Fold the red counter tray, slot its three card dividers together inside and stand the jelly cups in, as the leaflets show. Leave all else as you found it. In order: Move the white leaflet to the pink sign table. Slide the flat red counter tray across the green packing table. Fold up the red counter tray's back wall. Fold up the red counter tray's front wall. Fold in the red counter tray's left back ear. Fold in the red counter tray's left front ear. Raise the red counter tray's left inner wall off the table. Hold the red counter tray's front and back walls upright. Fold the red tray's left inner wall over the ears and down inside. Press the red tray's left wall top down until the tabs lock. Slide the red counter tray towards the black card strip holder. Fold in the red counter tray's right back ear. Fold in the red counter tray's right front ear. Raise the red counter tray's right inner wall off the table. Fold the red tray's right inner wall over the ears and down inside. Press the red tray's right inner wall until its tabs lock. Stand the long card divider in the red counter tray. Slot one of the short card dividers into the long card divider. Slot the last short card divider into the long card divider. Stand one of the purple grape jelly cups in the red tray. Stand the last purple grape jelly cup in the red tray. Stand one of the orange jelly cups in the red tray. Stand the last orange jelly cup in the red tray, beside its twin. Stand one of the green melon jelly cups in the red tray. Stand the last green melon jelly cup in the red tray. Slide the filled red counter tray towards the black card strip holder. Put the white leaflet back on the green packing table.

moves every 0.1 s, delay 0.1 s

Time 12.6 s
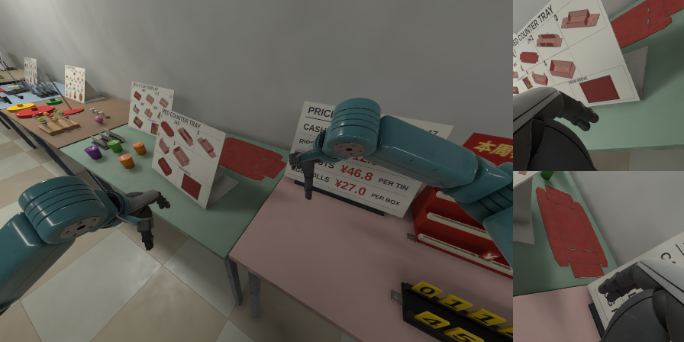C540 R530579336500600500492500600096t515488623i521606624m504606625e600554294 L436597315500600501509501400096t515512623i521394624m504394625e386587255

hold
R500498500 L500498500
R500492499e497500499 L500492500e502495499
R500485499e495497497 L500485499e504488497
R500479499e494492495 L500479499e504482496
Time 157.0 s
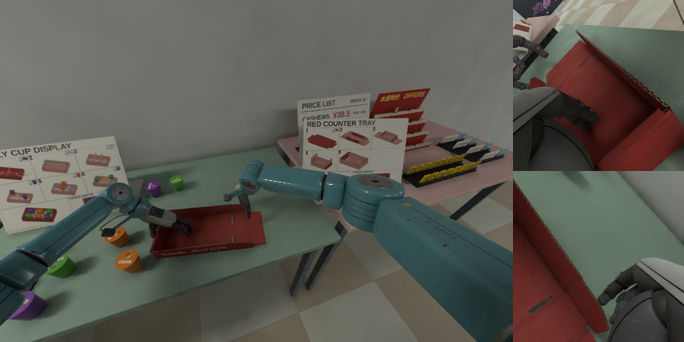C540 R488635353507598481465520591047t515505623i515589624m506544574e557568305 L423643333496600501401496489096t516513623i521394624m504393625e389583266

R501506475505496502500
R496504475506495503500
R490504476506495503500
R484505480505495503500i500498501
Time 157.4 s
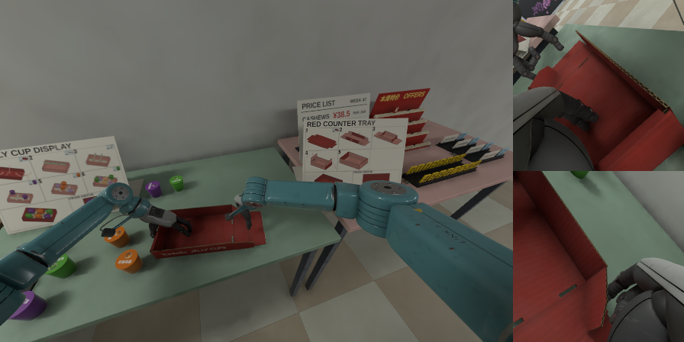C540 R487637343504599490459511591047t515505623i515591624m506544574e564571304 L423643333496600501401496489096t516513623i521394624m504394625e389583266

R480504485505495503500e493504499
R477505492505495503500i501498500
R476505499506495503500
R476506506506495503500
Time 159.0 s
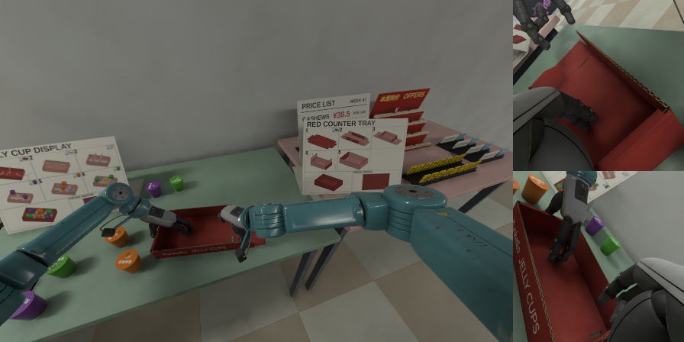C540 R481626323485598513426480564047t515505623i515589624m506544574e578571301 L422643334496600501401496489096t516513623i521394624m504394626e389583266

R503530495e504515492
R499529508
R497519517499499499500
R495511523498497497500
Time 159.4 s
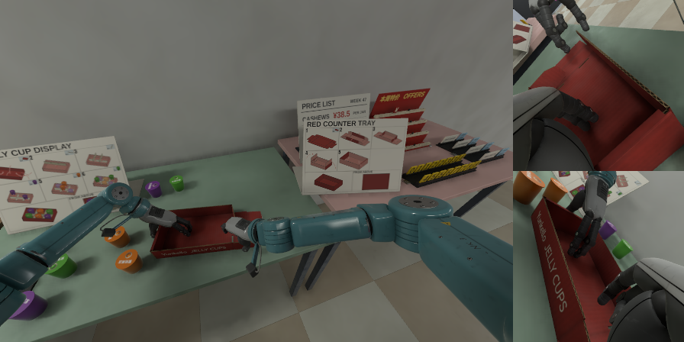C540 R481636325484598513424480562047t515505623i515589624m506544574e578575299 L423643334496600501401496489096t516513623i521394624m504394625e389583266

R492506525496495495500
R486503525496495495500t498500500
R481503522496495495500
R476503516496494494500
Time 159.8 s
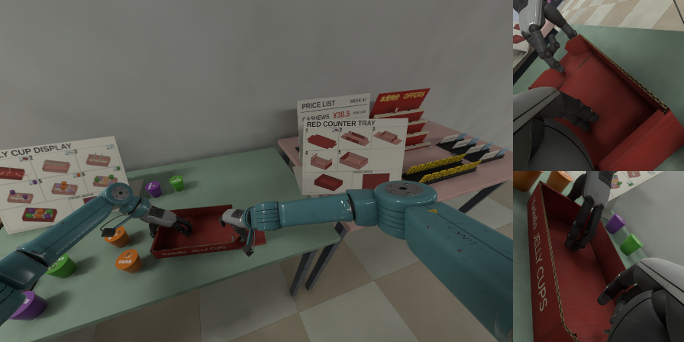C540 R476638334490599506418488557048t515504623i515589624m506544574e568568304 L423643334496600501401496489096t516513623i521394624m504394625e389583266

R473503510496494494500e459481508 Lm500504501
R471504502497494495500t499501500e460486504
R471504495497494495500t499501500
R474505488497495495500
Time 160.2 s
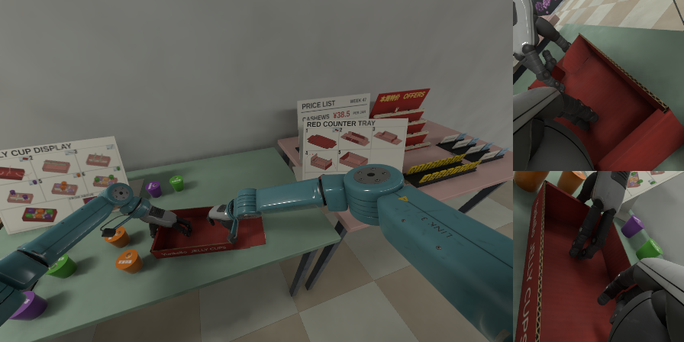C540 R465639335498600501413498549047t513504623i515589624m506544574e552562307 L423644334496600501401496489096t516513623i521394624m504393624e389583266

R478504485497496495500
R487504488 Lm500505503
R494500495500499499500
R498487499t501500499 Lm500505503
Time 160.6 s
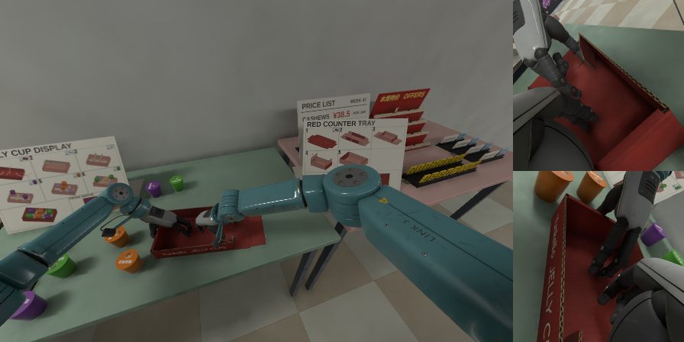C540 R460640330503600499411503546047t512505623i515589624m506544574e545562306 L423643334496600501401496489096t516513623i521394624m504393625e389583266

R499474501
R500467501
R500469501t501500500e505477505
R500480501t502500501e502484503 Lm500505503
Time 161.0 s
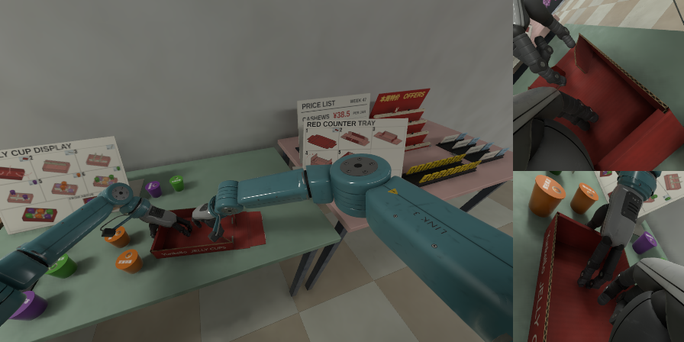C540 R459628330502600499411503546047t513505622i515589624m506544574e547554308 L423643334496600501401496489096t516513623i521394624m504393625e389583266

hold
Rt501500501
hold
hold
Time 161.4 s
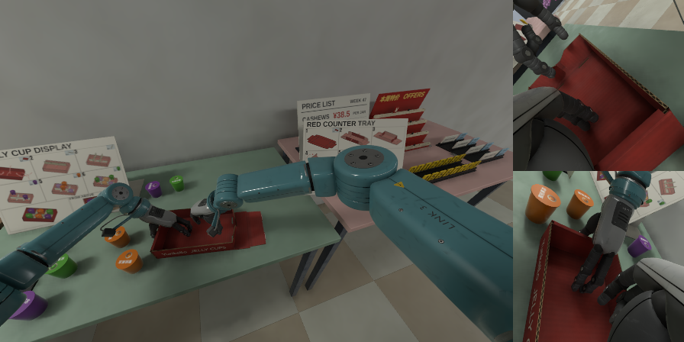C540 R460626330503600499411503546047t515504624i515589624m506544574e547553308 L423643334496600501401496489096t516513623i521394624m504394625e389583266

hold
hold
hold
R499501501
hold
hold
hold
hold
Lm500505502
hold
hold
hold
hold
hold
hold
hold
hold
hold
hold
hold
hold
hold
Lm500504502
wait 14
R518503507500492502500t500501498i499496495
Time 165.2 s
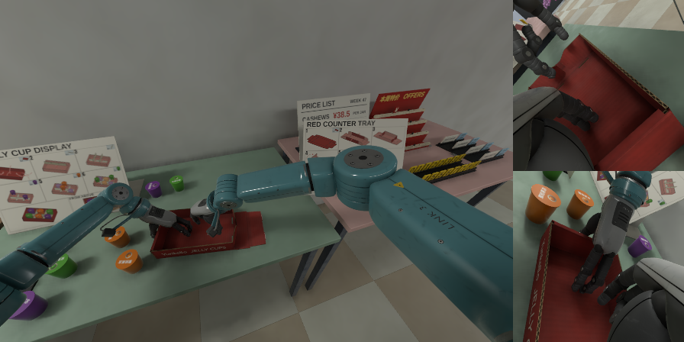C540 R459626330503600499411503546047t515504624i515589624m506544574e547553308 L423643334496600501401496489096t516513623i521394624m504394625e389583266

R537505512500485504500t501506492i500491486
R547506516500482505500t501511484i501489485
R546505515500481505500t501510485i500497492
R544505515501481505500t499503492i500497496
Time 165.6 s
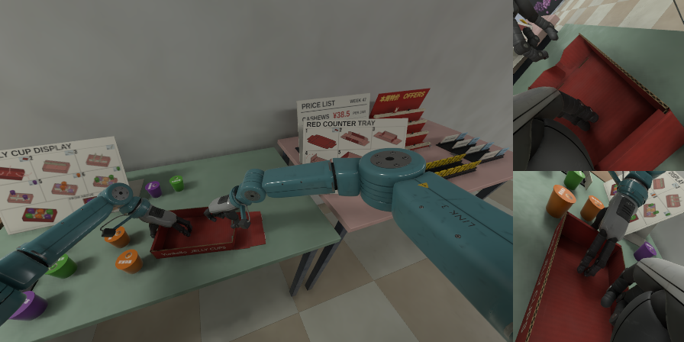C540 R476628335496600499403497524030t516516609i516578609m506544574e565556308 L422643334496600501401496489096t516513623i521394624m504394625e389583266

R545506516501481505500t499498501i500501500
R544508515501481504500t500503499i501494497m500500499
R541510514501482504500t500502498i500499499m500499500
R532516511501486504500t500504498i500497498m500500499
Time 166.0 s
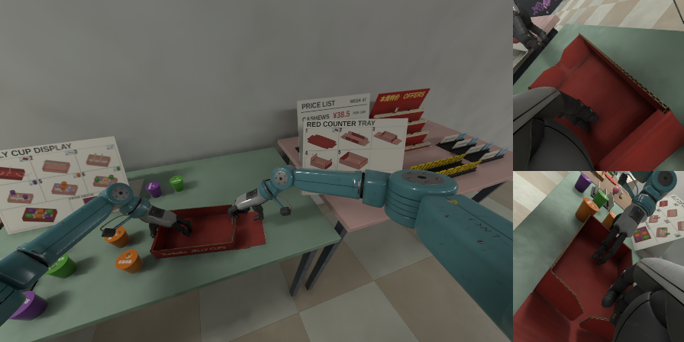C540 R494630340490599499401490497027t516517607i516575607m506544574e577566303 L422643334496600501401496489096t516513623i521394624m504393625e389583266

R523524508500491502500t500500499i500502500m500500501
R514532505i500501501e495516496
R507535503e492516496
R502529501e491514496
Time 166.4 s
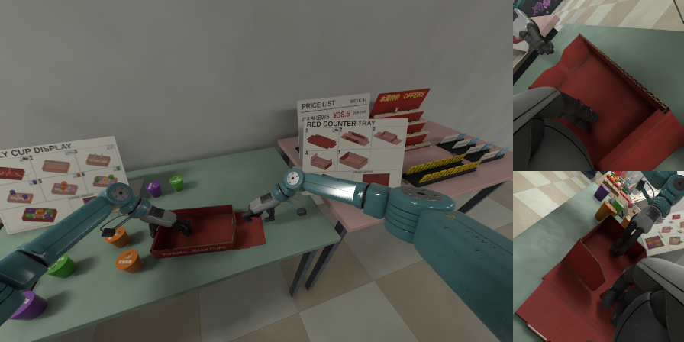C540 R501642342488599498401488489027t516518606i516576608m506543575e576573301 L423643333496600501401496489096t516513623i521394624m504393625e389582266

R498519500e492509497
R495512501 Lm499505502
R494510501
R492505501 L499512498
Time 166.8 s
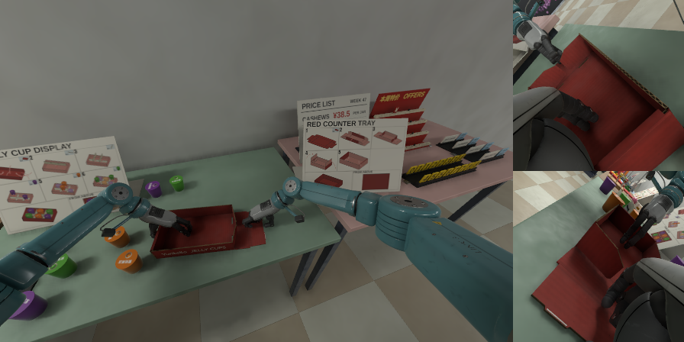C540 R500648342488599498401488490027t516518606i516576608m506544575e573577300 L423643333496600501401496489096t516513623i521394624m504394625e389583266

R491503499 L501512498
R492503499 L502512498
R492502499 L501512498
R492499499 L500512498m500501502
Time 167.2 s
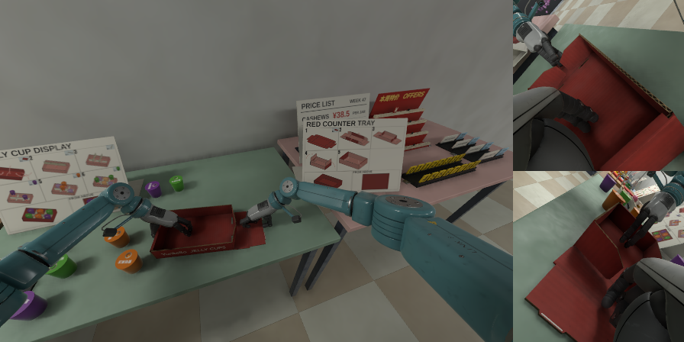C540 R498648342489599499401489490029t516515607i516576608m506544575e571576300 L423643334496600501401496489096t515513623i521394624m504397625e389583266

R492495499t500503499 Lt500499500m500500502
R490491498 Lm500499502
R488487498t500505498 Lm500497502
R486486498 Lt499498501
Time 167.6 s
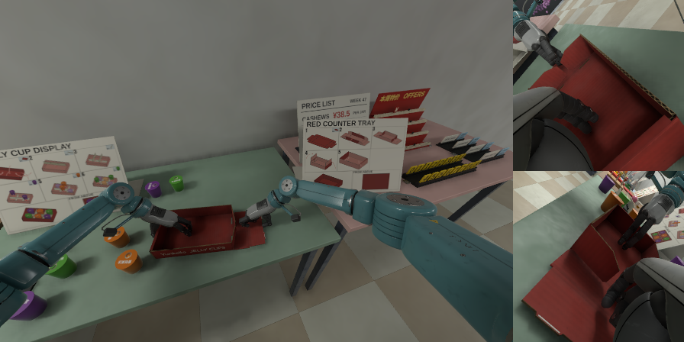C540 R497645342489599499401489490031t517514608i516576608m506544575e572575301 L423643334496600501401496489096t516513622i521394624m504400626e389583266

R487488498t499506497 Lm500493501
R495493499t498507497 L499513497m500491501
R505500500t498507496 L498513497t500495501m500491500
R511508501t498506497 L498513497t500494501m500490500
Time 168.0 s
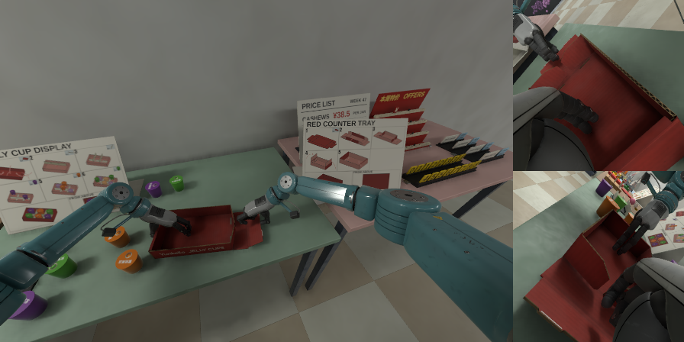C540 R498642342488599499401488490027t517518606i516576608m506544575e574574301 L423643334495600501401496489096t515513623i521394624m504398626e389582266

R513513502 L498513497t500496501m500490500
R509510502t499500500 Lt500500501m499491500
R504505502t500497501 Lt500502500m499491500
Rt501496502
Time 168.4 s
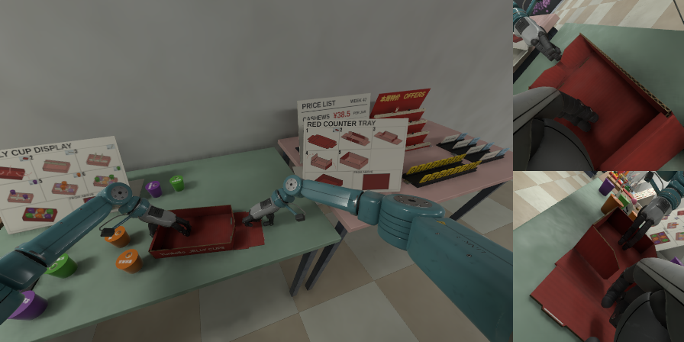C540 R501645342488599499401488490024t515520605i516576608m506544575e575576300 L422643334495600501401496489096t515512623i521394624m504395625e389582266

Lt501501500
hold
R499502500 Lm499491500
R496505499
R494508499e495501500
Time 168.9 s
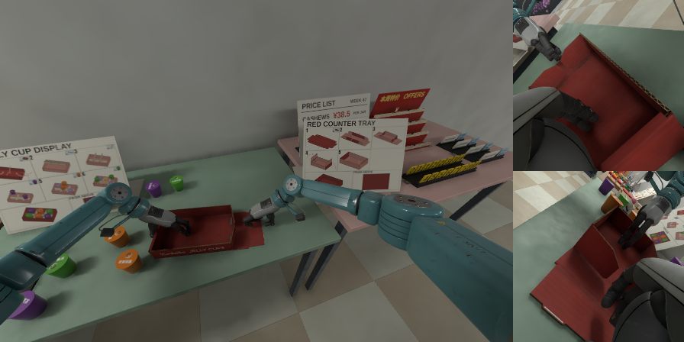C540 R501646342488599499401488490027t516517607i516576608m506544575e575576300 L422643334496600501401496489096t515513623i521394624m504395626e389582266

R494509500500501500500e494501501
R493507500
R490504500 L503513498
R490503499t499500500 L505513498m499492499
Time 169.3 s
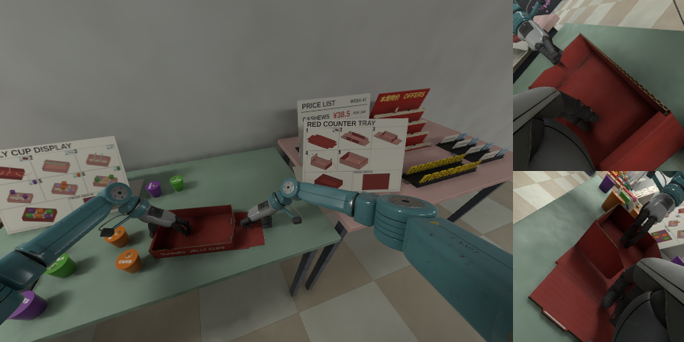C540 R498648342488599499401488491028t517517607i516576608m506544575e572576300 L422643334495600501401496489096t516512623i521394624m504394626e389582266

R491504499 L506513499
R491502498t498503499 Lt499499500m499489499
R491498498
R490493498t498505498 Lm499486499
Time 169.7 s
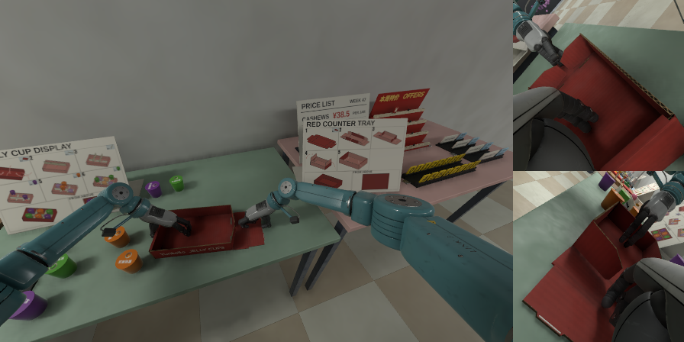C540 R497647342489599499401489491031t517514608i516576608m506544575e571576301 L423643334495600501401495489096t515513623i521394624m504397625e389583266

R488489498t498506497 L503513498
R486487498t498507496 Lm499484498
R483487497t497508496 Lm499483498
R488490498t497509495 L501513498t500498501
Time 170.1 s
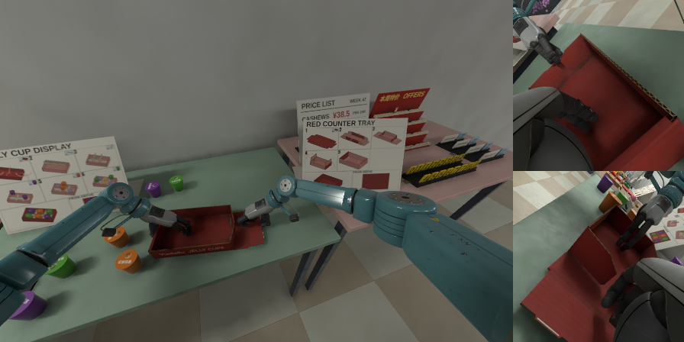C540 R496643342489599499401489491032t517513609i516576608m506544575e572574302 L422643334495600501401495489096t515514622i521394624m504394625e389583266

R499496499t497510495 L500512497t500496501m499487498
R508505500t498509494 L500512498m499491499
R512513501t498506496 L500512498t501495501m500495499
R510513501 L500511498t501497501m500498501
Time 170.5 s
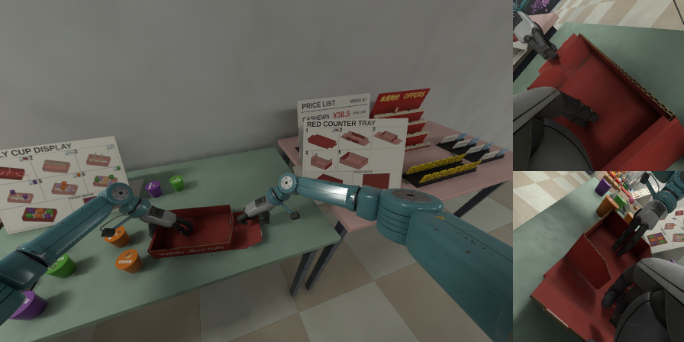C540 R498643341488599499401488491023t515522605i516576608m506544575e575574300 L422644333495600501401495489096t515512623i521394624m503385624e389583266

Rt499500499 Lm500501501
Rt501495502 Lt500498501m500505503
Rt502494503 Lt500498500i500501501m500509503
Lm501511503
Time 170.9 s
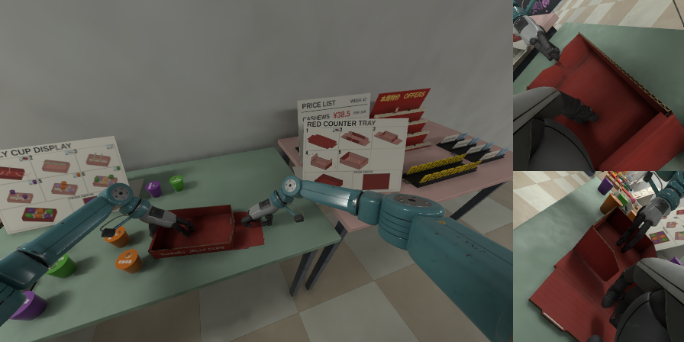C540 R500645341488599499401488490023t515521605i516576608m506544575e575575300 L422644333495600501401496489096t515510623i521393624m503381623e389583266

Rt501497501 Lt500497500m501513504
R500501501 Li499501500m501515504
Lm501516504
Lm501518504
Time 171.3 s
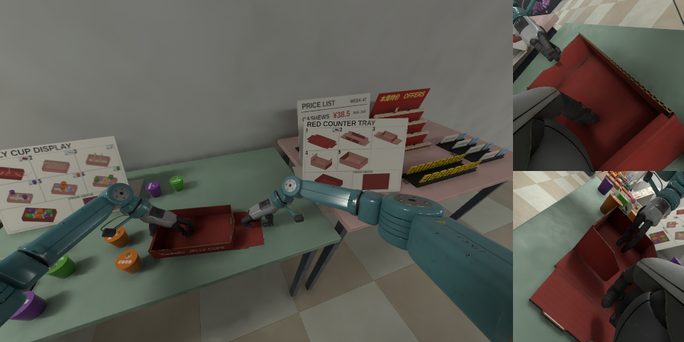C540 R500645341488599499401488490027t516517606i516576608m506544575e575575300 L423644333496600501401496489096t516509623i521397625m503384623e389583266

Lt500499500i500497499m501520504
Lm501521504
Li500496498m502523504
Lm502524504
Li500496498m502526504
Li500495498m501526504
Li500494498m501526504
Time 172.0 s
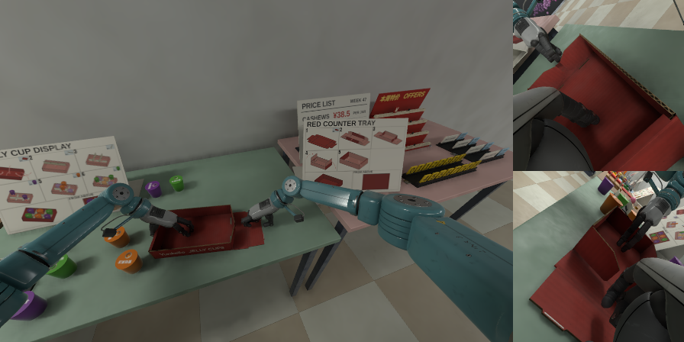C540 R500645341488599499401488490027t516517606i516576608m506544575e575575300 L423644333496600501401497490096t516509623i521397625m504389624e389583266

Li500494498m501526504
Li500497499m501526503
Li500501500m501526503
Li500502501m501526503
Lm500526503
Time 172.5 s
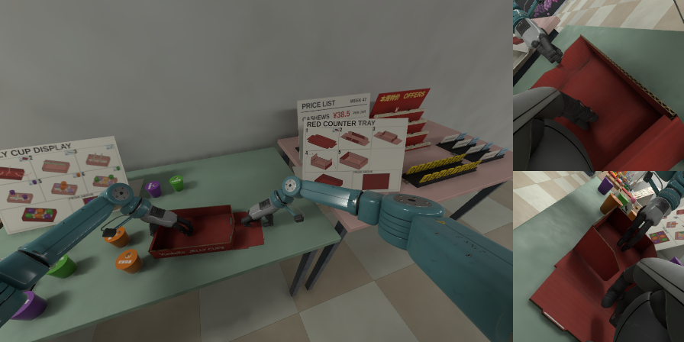C540 R500645341488599499401488490027t516517606i516576608m506544575e575575300 L423643334497600501401497490096t516509623i521393624m505392625e389583266

Lm500526502
hold
hold
Lt499498500
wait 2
Lm500522502
hold
Lm500520502
Lm500519503
hold
Lm500518503
Lm500517502
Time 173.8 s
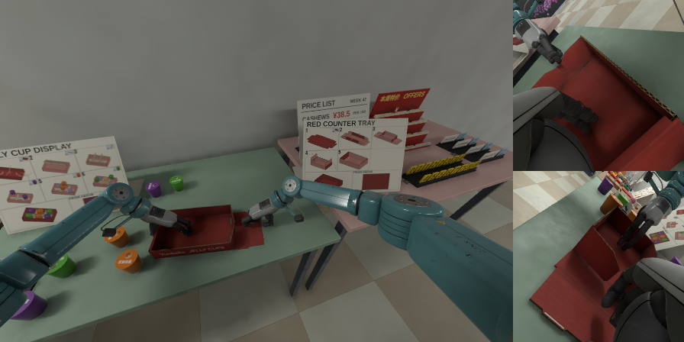C540 R500645341488599499401488490027t516517606i516576608m506544575e575575300 L423643334497600501401497490096t516508622i521394624m504397626e389583266

Lm500516502
Lm500515502
R500503502 Lm500514502
R499506502500499500500
R497508502 Lm500513502
R494509501 Lm500512502
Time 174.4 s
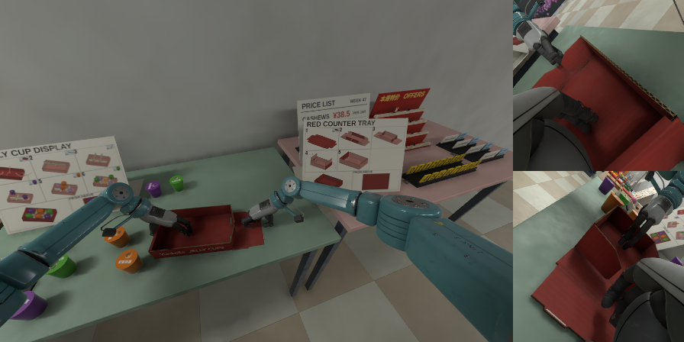C540 R500647342488599499401488490027t516517606i516576608m506544575e573577300 L423643334497600501401497490096t516508622i521394624m504397626e389583266

R491506500 L496512497
R488503499e491499502 L498512497m500511502
R490503499e493498502 L499512498
R491503499 L500512498m500509502
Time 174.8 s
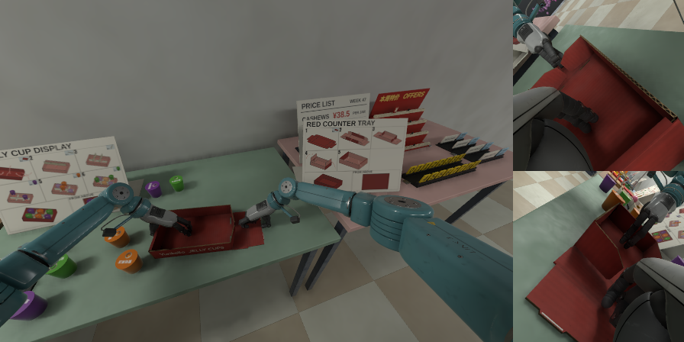C540 R497648342489599499401489490030t517515607i516576608m506544575e570576301 L423643334496600501401496490096t515508622i521394624m504398626e389583266

R491500499t499503499 L500512498
R491496498 Lm500507502
R489491498t498505499 L500512498t500499501m500506502
R487488498t498506498
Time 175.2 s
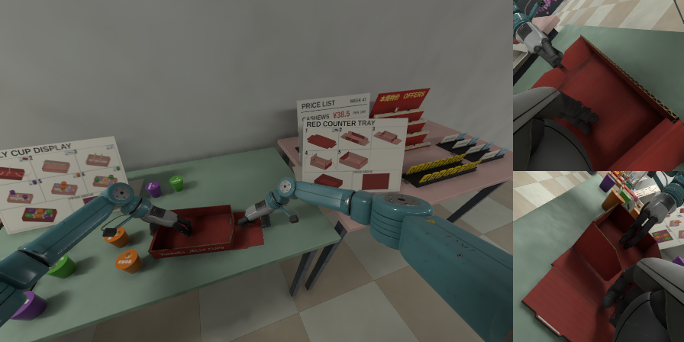C540 R496646342489599499401489490032t517513609i516576608m506544575e571575301 L423643334496600501401496490096t516510622i521394624m504398626e389583266

R485487498t498507497 Lm500504502
R485487498t499509496 Lm500503502
R494492498t498509495 L501512498m500502502
R506499499t498509495 L499512497m500501502
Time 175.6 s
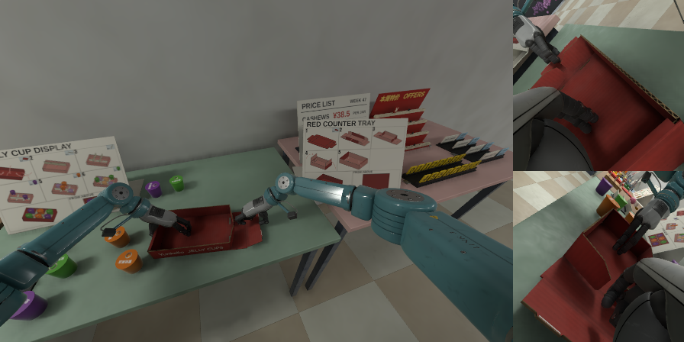C540 R495641342489599499401489490028t516517607i516576608m506544575e572573302 L423643334496600501401496489096t516511622i521394624m504398626e389583266

R513509501 L498512497m500501502
R514514502 L498512497m500501502
R509511502 Lt499497500m500500501
Rt501497501
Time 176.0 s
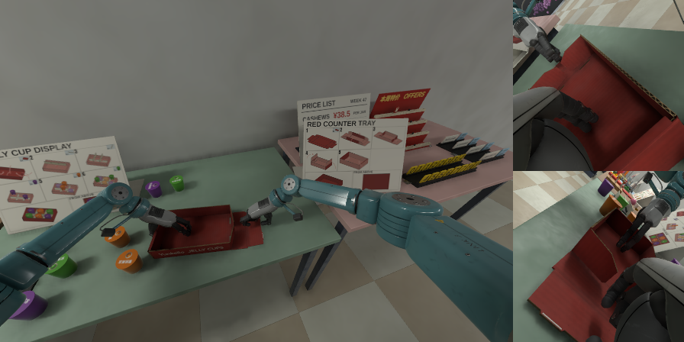C540 R500645342488599499401488490022t515523604i516576608m506544575e574575300 L422643334496600501401496489096t515509623i521394624m504396626e389583266

Rt501495502
Rt501495502 Lm499500502
Lm499499502
hold
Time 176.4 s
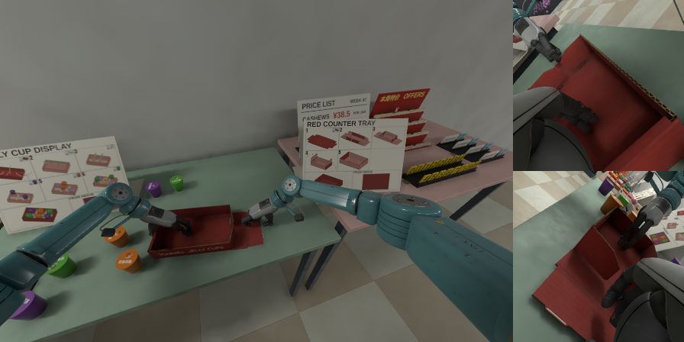C540 R500645342488599499401488490027t516518606i516576608m506544575e574575300 L422643333496600501401496489096t515508623i521394624m504396625e389583266

R500501501 L499512498
Lt501500500m500498501
hold
Lm499498501
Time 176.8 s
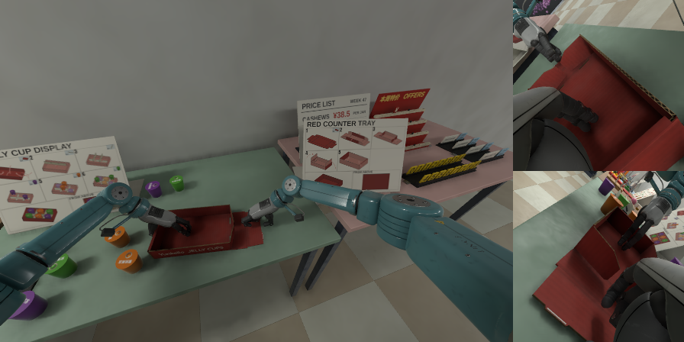C540 R500645342488599499401488490027t516518606i516576608m506544575e574575300 L422643334496600501401496489096t516508623i521394624m504395625e389583266

hold
Lm499497501
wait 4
Lm499496501
hold
hold
hold
Lm499495501
hold
hold
hold
Lm499495501
Lm499494501
hold
hold
Lt499503501
Lt499504501
hold
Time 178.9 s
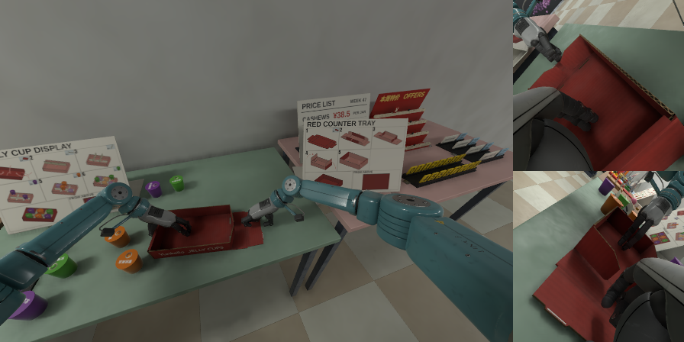C540 R500645342488599499401488490027t516518606i516576608m506544575e574576300 L422643334496600501401496489096t515511623i521394624m504394626e389582266

Lm498494500
R499502501 Lt500499500
R498504501
R496507501
R495508501
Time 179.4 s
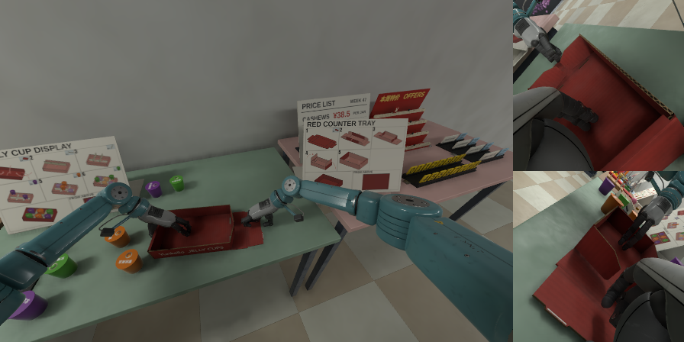C540 R500646342488599499401488490027t516518606i516576608m506544575e573576300 L422643334496600501401496489096t515512623i521394624m504394626e389582266

R493508501
R489505500 L503512498
R487503500 L504512498t501499500
R489503499 L505513499
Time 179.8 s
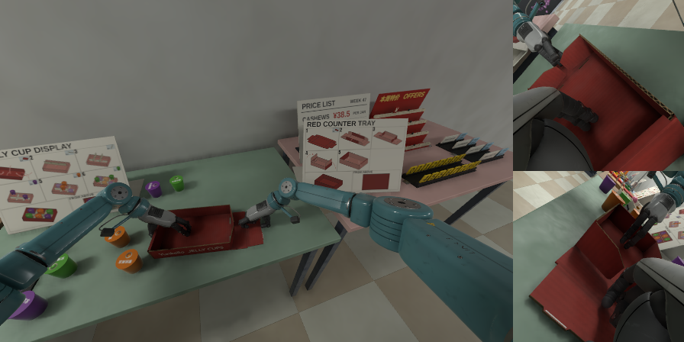C540 R497648342488599499401488490029t516516607i516576608m506544575e570577300 L422643334495600501401496489096t515513623i521394624m504395626e389583266

R490502498 L505513499t501498500m499492499
R490499498t499503499e497497502 Lt500498500m499490499
R490494498t499504499 Lt500496501m499489499
R488490498t499505498 Lt500495501m498488499
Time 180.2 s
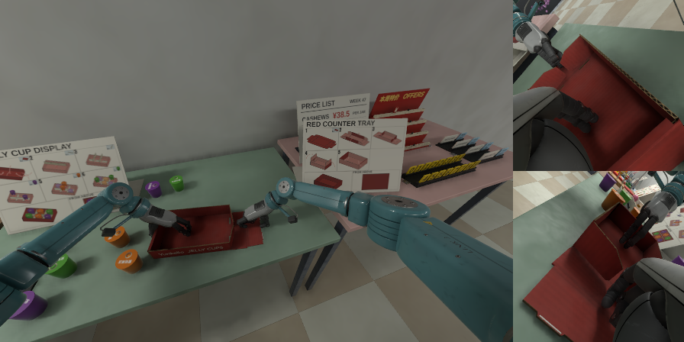C540 R496647342489599499401489490031t517513608i516576608m506544575e570576301 L422643334495600501401495489096t516511622i521394624m504397625e389583266

R486488498t499507497 Lm498487499
R483487498t498508497 Lt499495501
R484489497t498509496 Lt499497501m498486499
R495495498 L502512498
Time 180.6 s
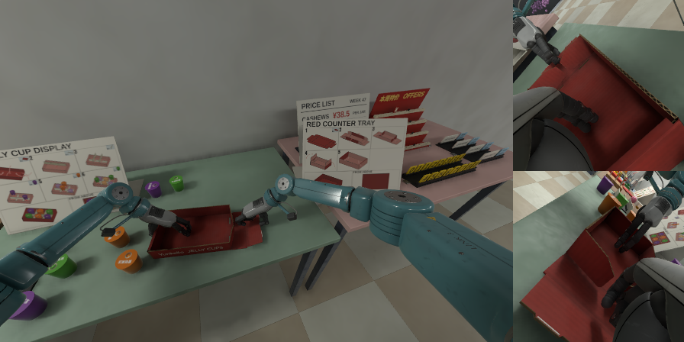C540 R494642342489599500401489490032t518513608i516576608m506544575e570573302 L422643334495600501401495489096t516509623i521394624m504397625e389583266

R507504500t497510496 L500512498m499485499
R513512501t498507497 L500512498
R513514502 L500513498
R507509502t499502499 Lm499488498
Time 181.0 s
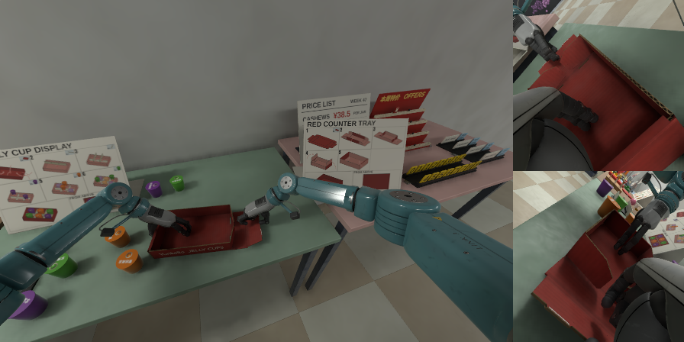C540 R498644342488599499401488489023t515522604i516576608m506544575e574575301 L422643333495600501401496489096t515507623i521394624m504392626e389582266

Rt500499500 Lt500503500
Rt500498501 L501511498t500505499m499496499
Rt501497501 Lm499500501
Rt501497501 Lm500504502
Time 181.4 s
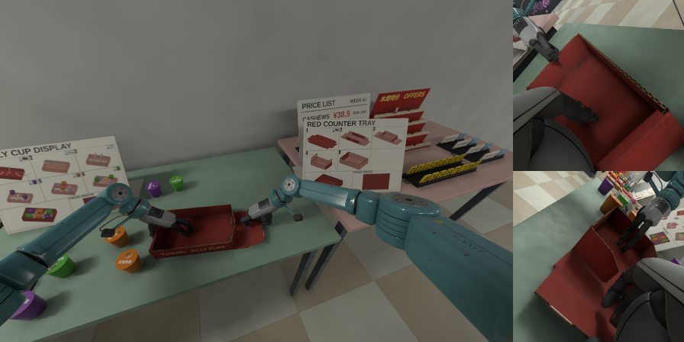C540 R499645342488599499401488490024t515521605i516576608m506544575e574575300 L422644333495600501401496489096t515510623i521394624m503381622e389583266

Rt501497501 Lt500501500m500508503
Lm500510503
Lm501512504
Li501500500m501514504
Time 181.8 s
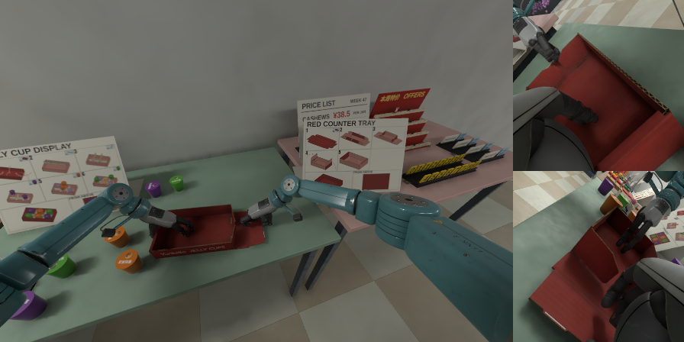C540 R499645342488599499401488490027t516518606i516576608m506544575e574575300 L422644333495600501401496489096t515512623i521395624m503382622e389583266

R500503501 Lm501516504
R500508501 Lm501518505
R498511501 Lm501520505
R493508501 Lm501521505
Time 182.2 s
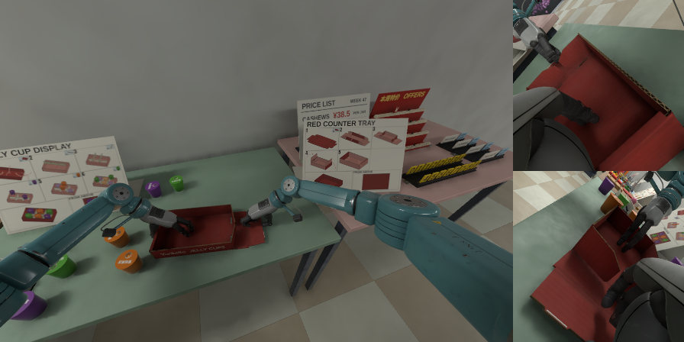C540 R499647342488599499401488490027t516518606i516576608m506544575e572577300 L423644333496600501401496489096t515513623i521395625m503384623e389583266

R489501500 Lm501523504
R490490499e499492504 Li500499499m502524504
R492480499e505486506 Lt500496501i500499500m502524504
R491472499t500501500e506483507 Lt500494502m501524504
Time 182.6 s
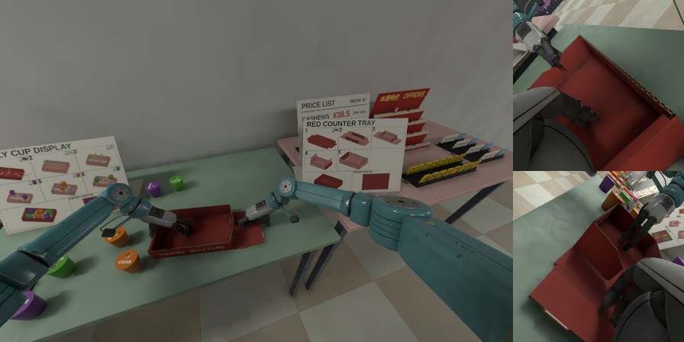C540 R497645342488599499401488490028t516516607i516576608m506544575e572574301 L422644333496600501401497489096t516516621i522395624m504388624e389583266

R488471499e503484506 Lt500493502m501524503
R485471499e499484507 Lt500492502m501524503
R481473498 Lt500491503m501525503
R477476498t499502499 Lt499491503m501525503
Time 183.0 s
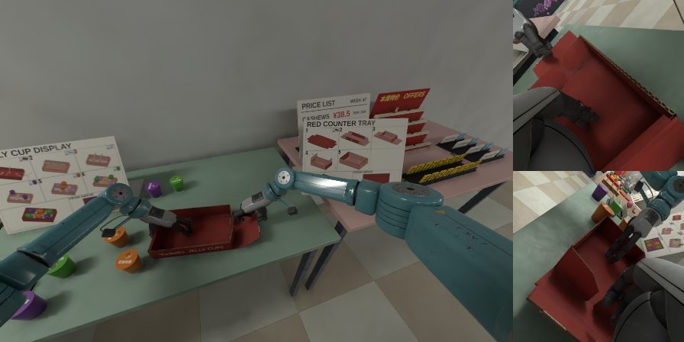C540 R492633341488599499401488490028t517516607i516576608m506544575e572568304 L423644333497600501401497490096t516513622i522394624m504390624e389583266

R474480498 Lt499491503m501525503
R471488497 Lt499489503m500525503
R469495497
R468501497 Lt500489503
